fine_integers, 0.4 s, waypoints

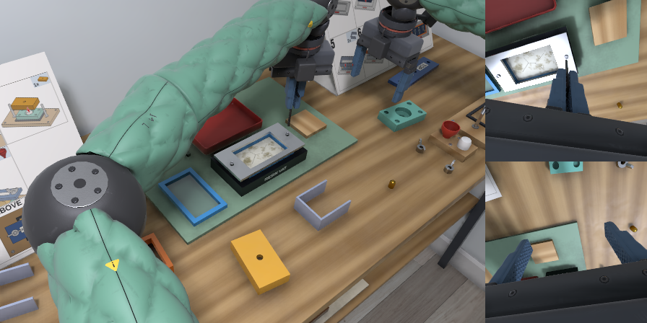R 718 -488 139, 1 1 -100, -100 -1 -1, 100. L 773 -299 137, 0 0 -100, -48 -88 0, 4. Base. Camera 302 246 667, 53 -48 -70, -63 -78 6
71848,-48841,13851,-22182,22064,79,10035,77311,-29933,13748,30410,-7832,51,359,0,0,0

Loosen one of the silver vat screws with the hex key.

71842,-48896,13795,-22263,22107,-22,10035,77251,-29952,13201,30384,-7836,31,0,-2,1,5
